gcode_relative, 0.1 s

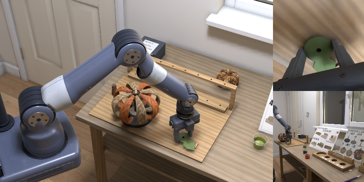R 583 -85 767, -1 0 -100, 100 5 -1, 53. Base. Camera -55 -1100 2115, 29 67 -68, 91 -41 -2

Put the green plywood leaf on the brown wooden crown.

G91 G1 X0.0 Y0.0 Z0.0 A0.0 B0.0 C0.0 S44.9
